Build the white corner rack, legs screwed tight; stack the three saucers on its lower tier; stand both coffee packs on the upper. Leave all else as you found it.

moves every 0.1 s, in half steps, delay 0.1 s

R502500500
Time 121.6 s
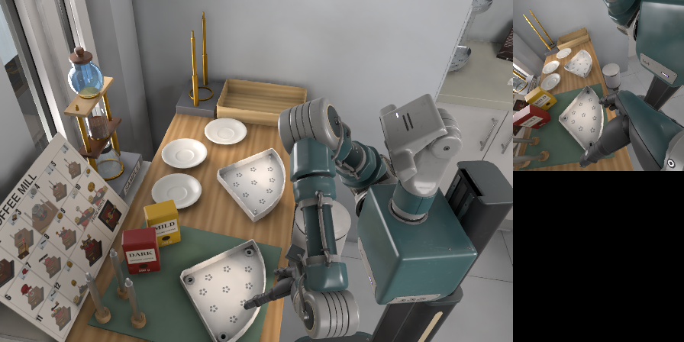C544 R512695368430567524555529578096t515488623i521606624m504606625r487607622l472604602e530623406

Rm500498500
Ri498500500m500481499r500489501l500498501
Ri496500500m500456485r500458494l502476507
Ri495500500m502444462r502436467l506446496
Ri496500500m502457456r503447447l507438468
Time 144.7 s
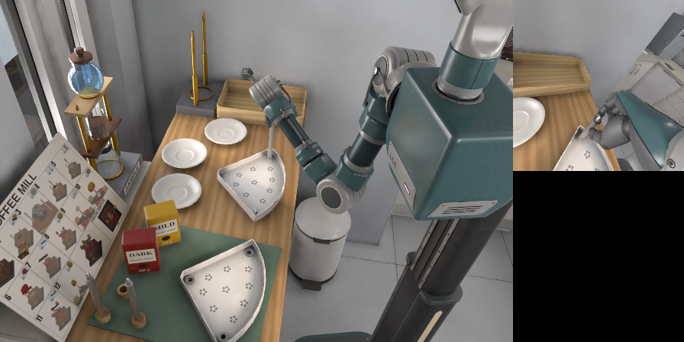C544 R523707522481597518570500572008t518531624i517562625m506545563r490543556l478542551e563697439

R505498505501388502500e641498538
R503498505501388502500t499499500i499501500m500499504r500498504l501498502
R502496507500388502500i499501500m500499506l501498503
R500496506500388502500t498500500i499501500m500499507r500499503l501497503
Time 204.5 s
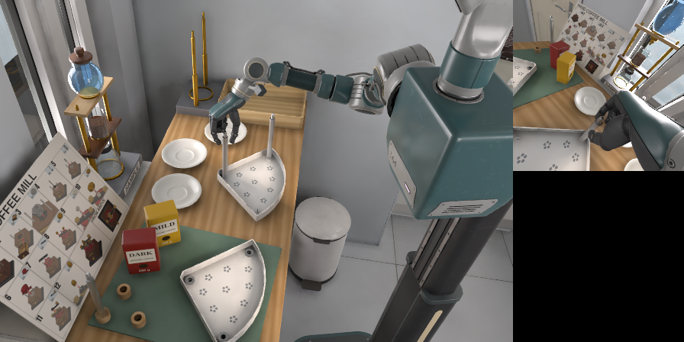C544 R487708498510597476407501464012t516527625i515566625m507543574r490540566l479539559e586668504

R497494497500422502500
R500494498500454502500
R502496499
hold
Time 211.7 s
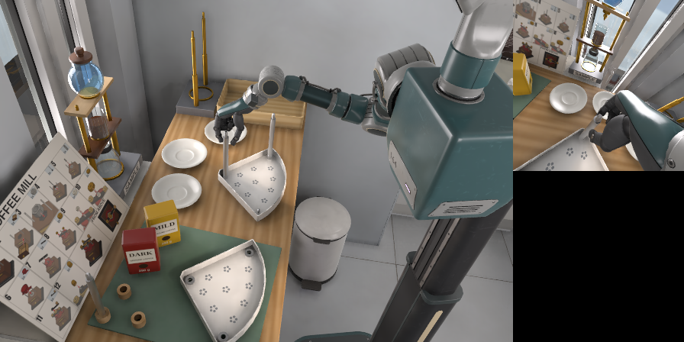C544 R488708499498597474401501512011t515528624i515566625m506543571r490540562l478539557e594674497

R490494498499386504500m500500502r500500502e422446563
R491492496499388504500m500501502r500500502e403454548
R493494496500402502500r500500502l500500501
R497494497500422502500r500500502
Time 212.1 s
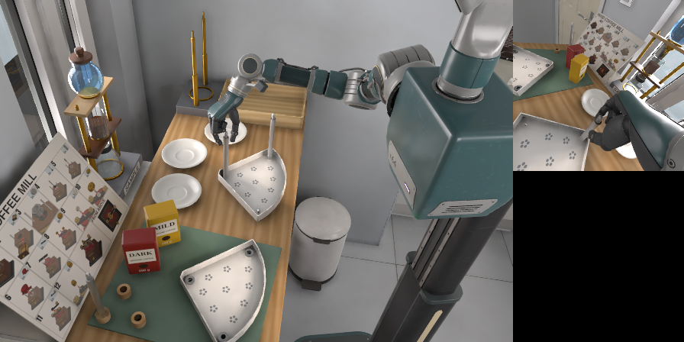C544 R487708499515597479419500441013t515527625i515566625m506544574r490540564l479539559e577664507

R500496498500454502500
hold
R505498497
hold
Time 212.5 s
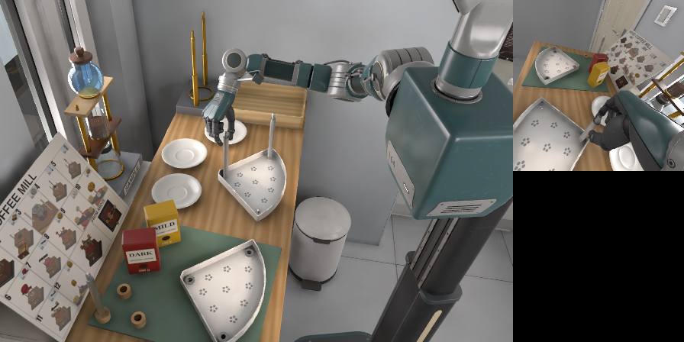C544 R487707499519597482433499426013t515527625i515566625m506544574r490540566l478539559e571662509

hold
R503500495t500506500i501496500
R506500493
R508498494t500506500i501496500
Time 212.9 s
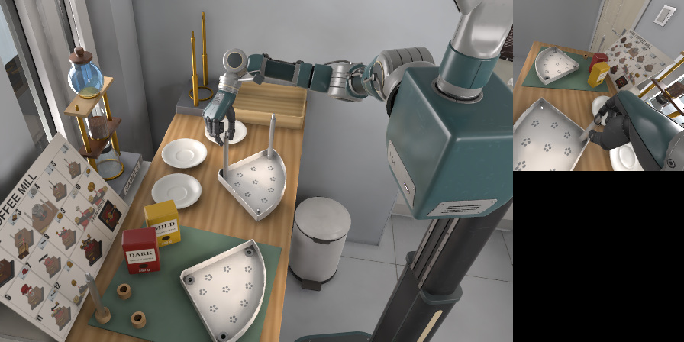C544 R488708499519597482432500426010t515530625i515565625m506544574r490540566l478539559e571662509

Rt500506499i500496500
Rt500505500i500496500
Rt500501500i500499500
Rt501506498i501494498m500500499r500500499l500500499
Rt501512496i502488496m500500497r500500497l501500497
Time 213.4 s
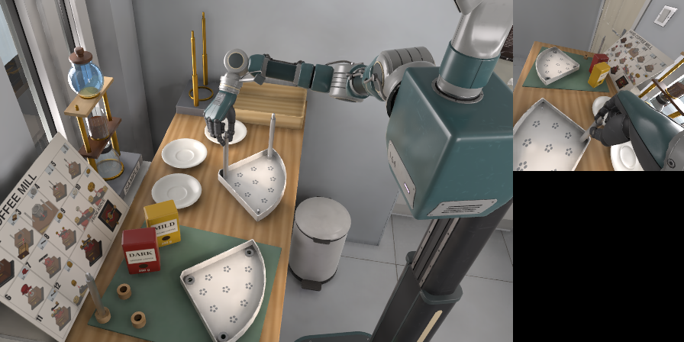C544 R488707498519597482432500426003t515535625i516561625m506544574r490540565l478539559e572662509

Rt501516494i502485494
R502498499500502500500m500500497r500500497
R502498500500520500500t501516495i502485495m500500497r500500497l501501497
R501498502500544500500m500500497
R503498503500576500500m500500497r500500497
R505500503500600498500m500500497r500501497l500500498
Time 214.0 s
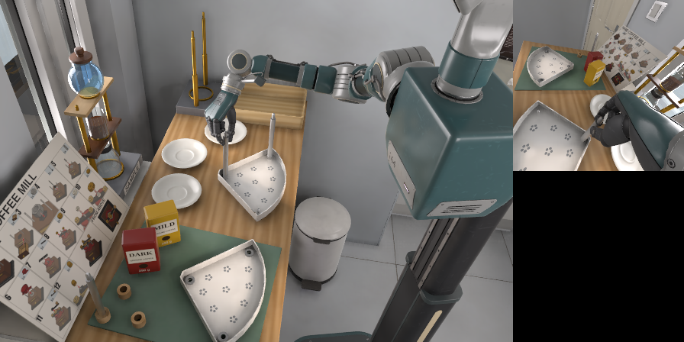C544 R488708498516596479423500436002t515535624i516560625m506544569r490540561l479540555e576663508

R508500502500612498500e589538457
R508500502500614498500m500500497r500501497l500500498e574548443
R508502500500614500500e552562426
R507502498500614500500e523574411
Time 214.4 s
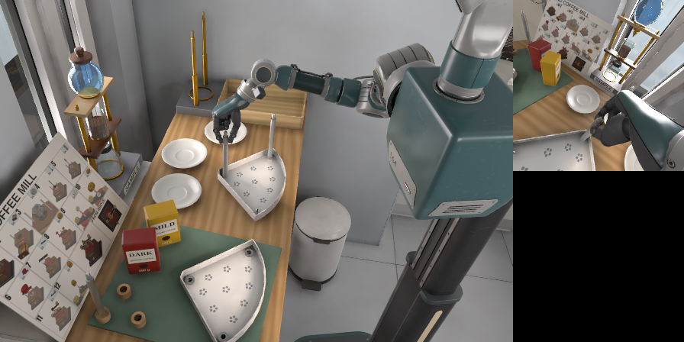C544 R488707498499597474400500504002t515536624i515561625m506544566r490541558l479540553e593671500

R507502496500614498500m500500497r499501499l500501499
R508504494500614498500
R508504494501616496500
R506506491499616496500
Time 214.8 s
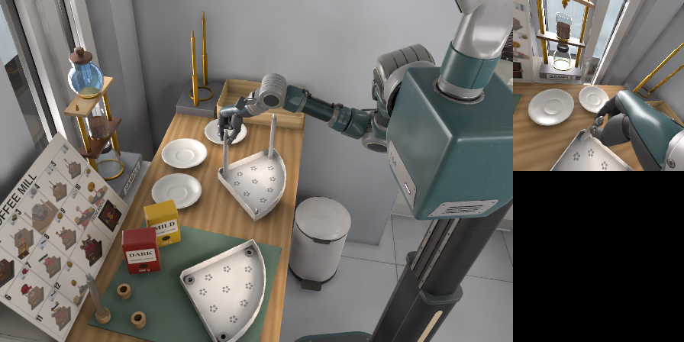C544 R488707498480596482432500573002t515536624i516561625m507545563r490542556l478541551e594686481

R506506491499614496500
R505508489499614496500
R505508487499614496500e378512419
R505506487499614496500e375496433
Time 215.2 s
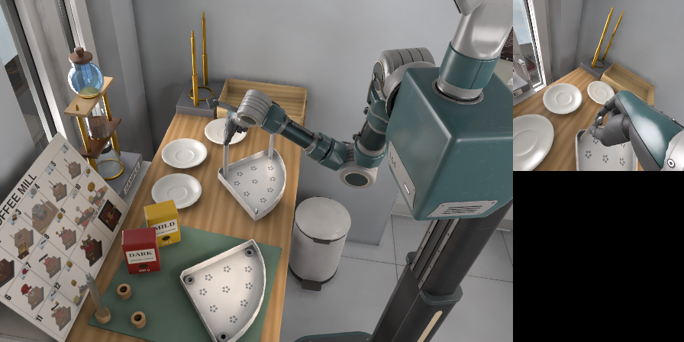C544 R488707499472596504515500599002t516536624i516561625m507544562r490542556l478541551e569696455

R504504491499614496500e367480423
R502504490497612495500e353462390
R502506486497600495500e359446388
R502506484497580495500e383440415
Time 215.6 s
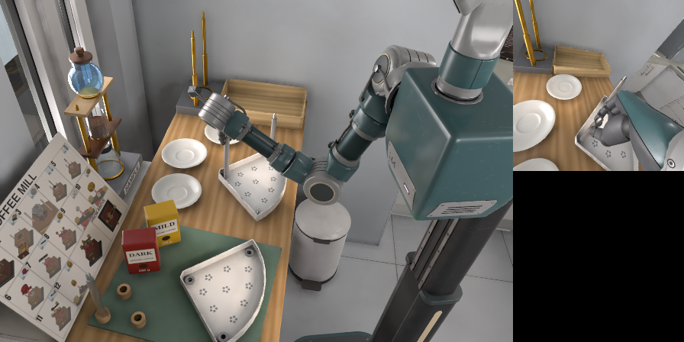C544 R488707499483596521580501560002t516535625i516560625m507544562r490542556l478541551e542690436

R503504488499546496500e432458458
Re471482484
hold
Rt498517494m500501500r500501499l500501499
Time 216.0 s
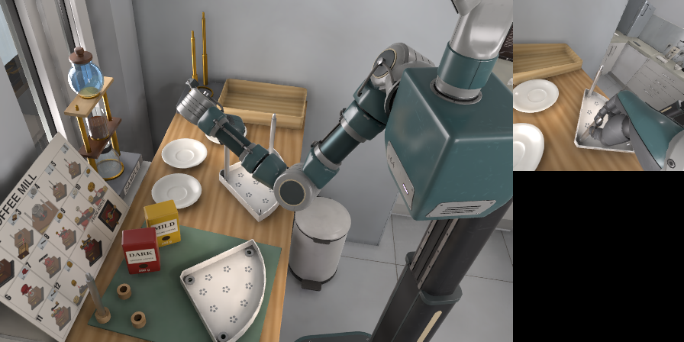C544 R488707498490596525594500535002t517535625i516559625m507544562r490542556l478541551e534685430

hold
R502498499500500500500
R502498499
hold
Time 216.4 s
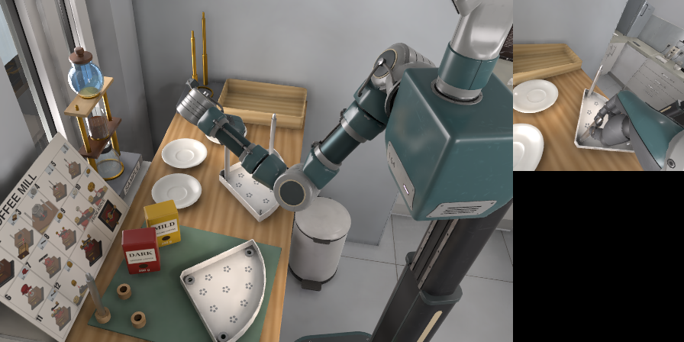C544 R488706498490596526594500534003t516535625i516560625m507545562r490543556l478542551e533685429

hold
R502498499500500500500
hold
hold
hold
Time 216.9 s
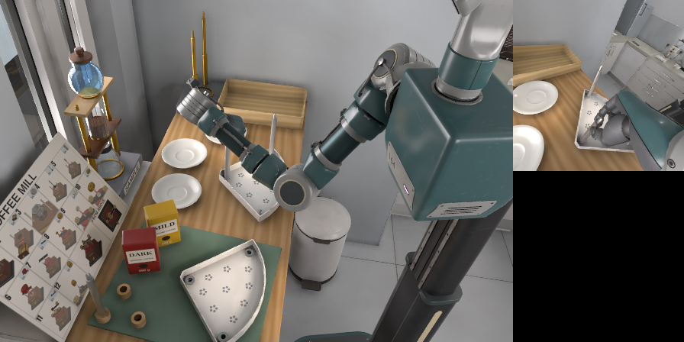C544 R488706498490596526594500534003t515535625i516560625m507545562r490543556l478542551e534685430

hold
R502498499500500500500
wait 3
R503504495498498500500t500510497i502491497
R504508493496492499500t500502500i500498500
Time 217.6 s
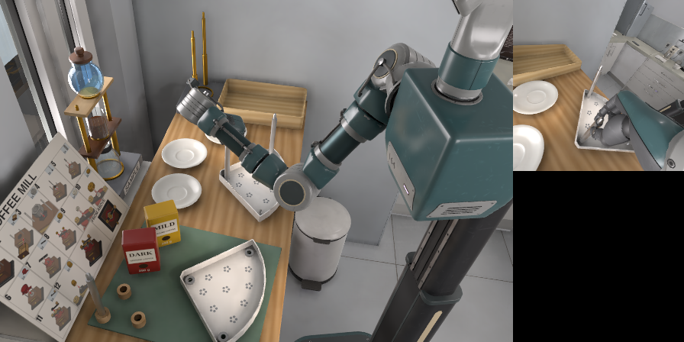C544 R488706498490596526594500534003t515535625i516560625m507545562r490543556l478542551e533685430

R505508495496470499500t500499500i500501500e536524521
R507506498498446500500t499499500i499502500e572544541
R508502502500418500500t499498499i500502499e600552544
R507500504500400502500t499498500i499502500e615546544
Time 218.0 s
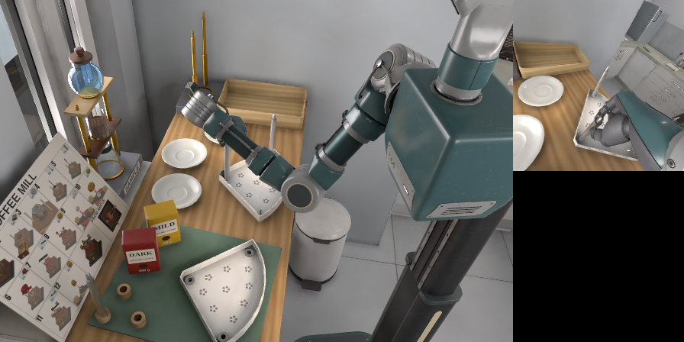C544 R488708498487597522586500551006t516533625i516561625m507545562r490543556l478542550e541689433

R507498504500390502500t499495499i499504500m500499503r500498502l500499502e624538554
R505496505501386502500t500495499i500503500r500499503l500499503e628526572
R502496509501386502500t500497499i500502500m500499507r500498507l501498506e638508622
R500496508501386502500m500499504l501499503e636486646
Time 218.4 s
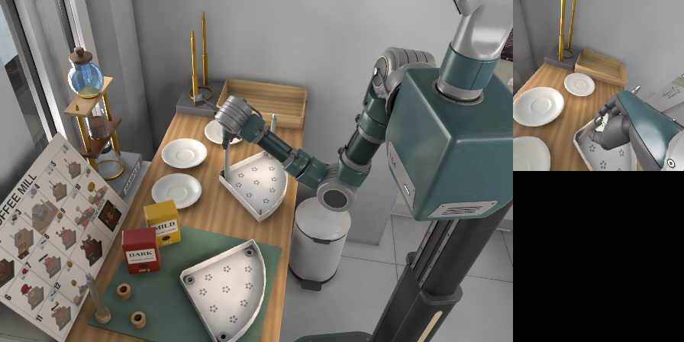C544 R489708498476597508531500595012t515528624i515565625m507544564r490541557l478541552e564697444

R500496506500386502500t500501500m500498505e622466638
R499496504498388501500m500498504r500500502l500500502
R498494501499388504500r500500502
R495494503499388504500m500500502r500500502
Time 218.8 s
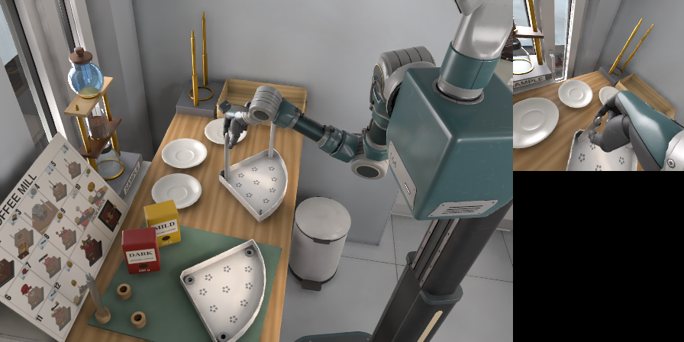C544 R489708498480597486446501584011t515528624i515566625m507542571r490540563l478540556e592689476

R495492505499386504500m500501502r500500502l500500502
R495492505499388504500r500500502
R493494502499388504500l501500501
R492494500499388504500m499501501l501500501e448430582
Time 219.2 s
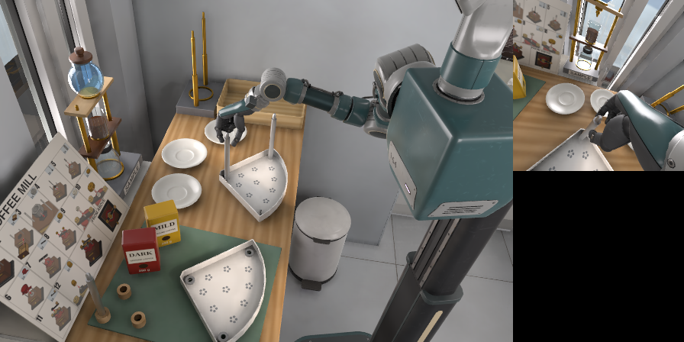C544 R489708498493597475405501531011t515528624i515566625m507542573r490540565l478540558e596676494

R490494498499388504500e421448560
R491494496499390504500l500499501e404458544
R493494496500402502500
R495494497500422502500
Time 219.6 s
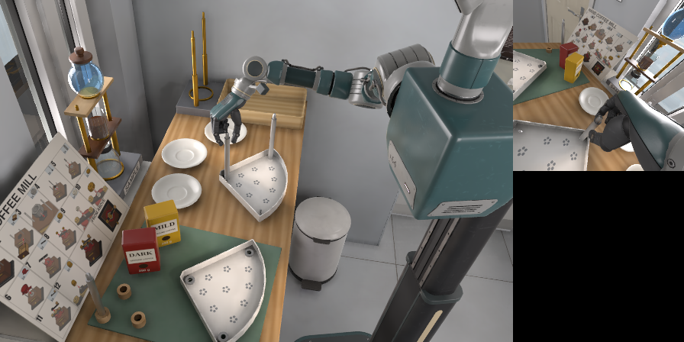C544 R488708498514597478415500448012t515528624i515566625m506543574r490540566l478539560e578662509

R500496498500454502500
hold
hold
R503498497500500500500
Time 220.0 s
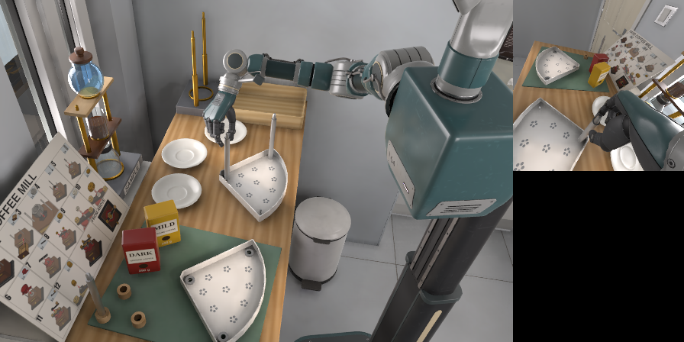C544 R488708498519597482433500426012t515528624i515566625m506543574r490540566l478539560e572660510

R500498498
hold
R505498497t500504500i500495500
R508498494
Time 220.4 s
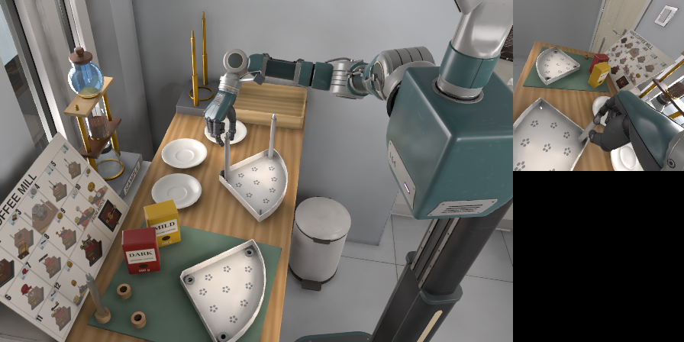C544 R488708498519597482433500426012t515528624i515566625m506543574r490540566l478539560e572660510

R510498492i500495500
Rt500503500i501495500
Rt500503500i500499500
Rt500503500
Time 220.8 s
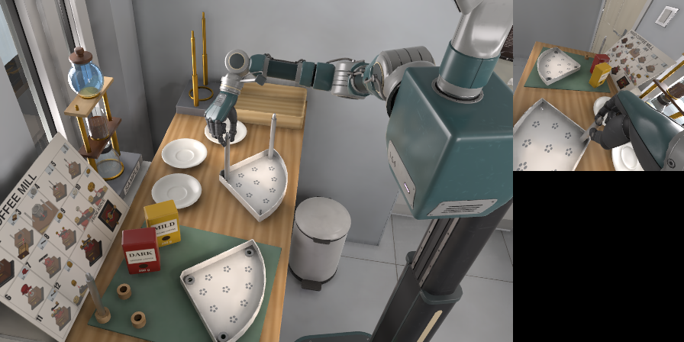C544 R489707498519597482433500426006t515532624i515562626m506543574r490540566l478539560e573661510

Rt500499500i500498499
Rt500504499i501491498r500500499l501500499
Rt501510497i502485496m500500497r500500497l501500497
Rt501513496i502484495
R502500500500512500500t501514495i503484494m500500497r500500497
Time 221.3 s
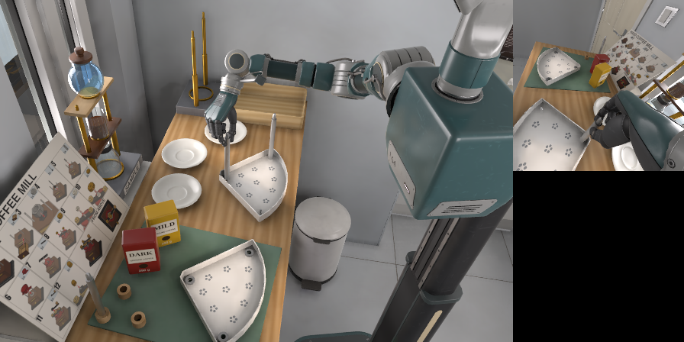C544 R489707497519597482433500426003t515534624i516559626m506543572r490540564l479539558e573661510

R501500502500532500500m500500497r500500497l501501497
R503500505500560500500t501514495m500500497
R503500505500588498500m500500497r500500497
R505500505500606498500m500500497r500500497l500500498
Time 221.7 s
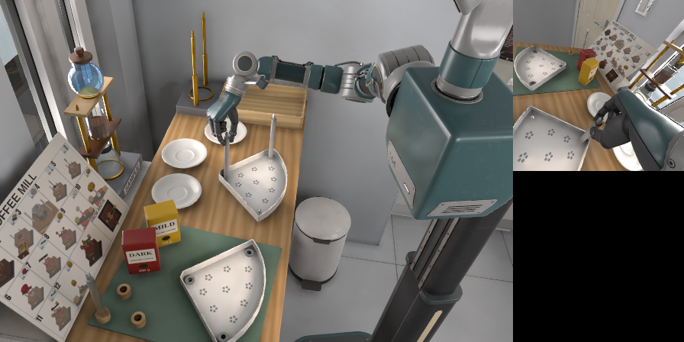C544 R488708498513596477414500448002t515534624i517559626m506544569r490540561l479540555e579662509

R505500503500614498500e584540455
R508500502500614500500m500500497r500501497l500500498e565556438
R509502498500614500500e540574417
R509502496500614498500t503513496m500500497l500501498e509584401
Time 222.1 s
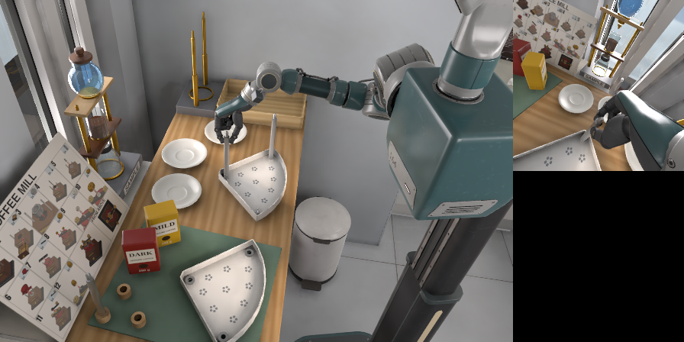C544 R488707498494596474403500523002t514534623i517559626m506544566r490540558l479540553e595670500

R508502494500616498500
R506504493500616498500m500501498r500501499
R506506491500616498500
R505506489499614496500
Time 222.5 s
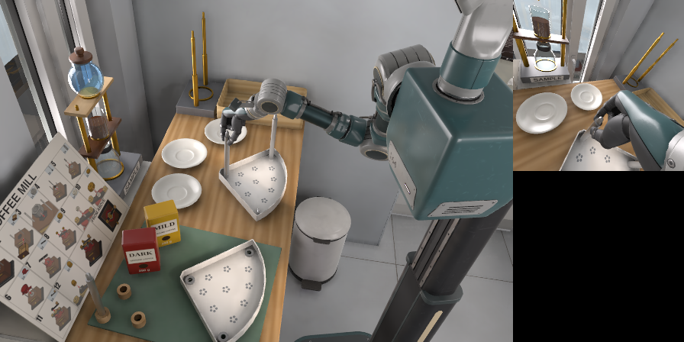C544 R488707499475596489457500590003t515534624i517559626m506545563r490542557l478541551e589691473

R505506489499614496500t503513496r499501499l500501500e389538408
R503506486499614496500e380522420
R503506486499614496500e376506427
R504504484499614496500e368494419
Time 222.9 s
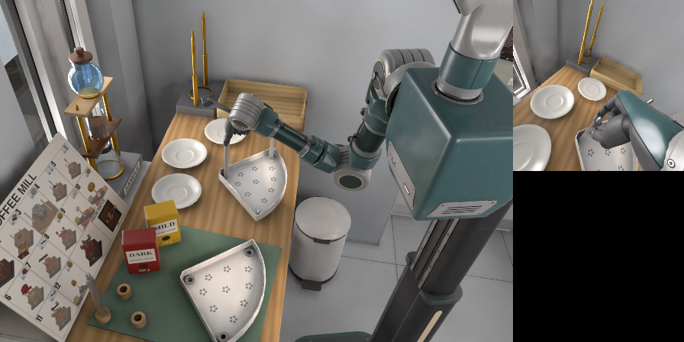C544 R488707499473596507525500597003t517534624i517559626m506545563r490542556l478542551e573696459

R503504486499614496500e353476382
R502504484497606495500e350456369
R503504482497590495500e367440390
R504504484497562497500t498515495i501486495r500501500e407448435
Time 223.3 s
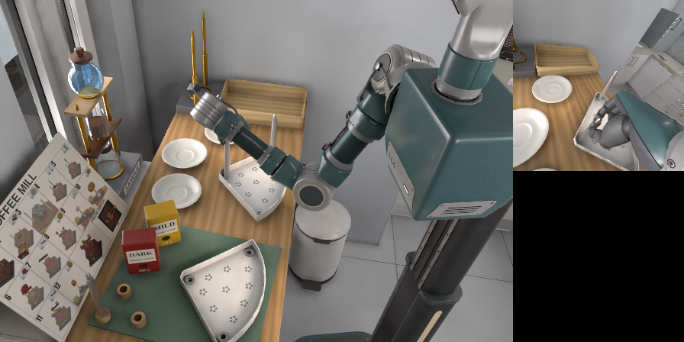C544 R489707498487596524588501547004t519533624i517558625m506545563r490542556l478542551e540689433

R505504489499530498500e454470472
R504504493
hold
hold
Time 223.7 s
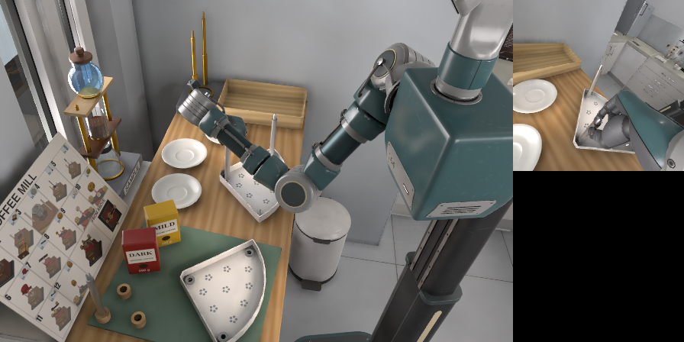C544 R489707497490596525594500534004t519532624i516557625m506545563r490543556l478542551e534685429

R503498497500500500500
hold
hold
hold
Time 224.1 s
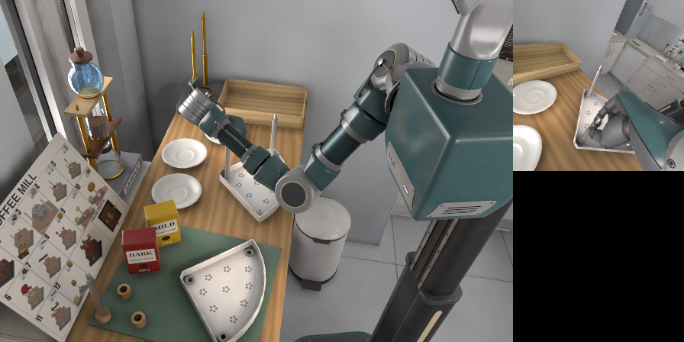C544 R489706497490596526594500534004t518532624i516558625m506545563r490543556l478542551e534685429

R502498499500500500500t497515495
hold
hold
hold
hold
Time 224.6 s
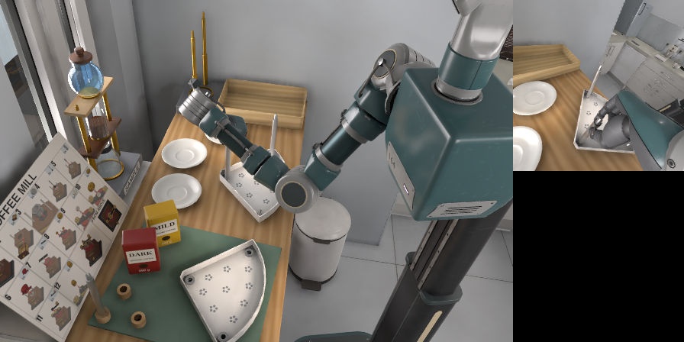C544 R490706498490596527594500533004t517533624i516558625m506545563r490543556l478542551e534685429

R502498499500500500500
hold
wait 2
R499504496496496499500t498514496i502487496
R497510495494490499500t499506498i501494498
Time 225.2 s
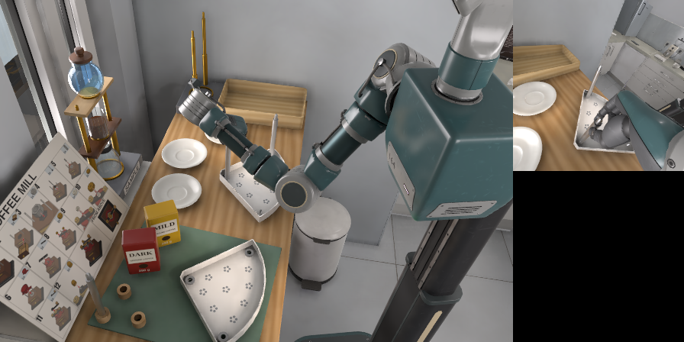C544 R490706498490596527594500533004t517533624i516558625m506545563r490543556l478542551e534685429

R501508496494470499500t500499500i500500499e533522523
R504504499498444500500i500501500e574544550
R506504501500416500500t500498500i500501500e605554558
R505502503500398502500t500498500i500502500
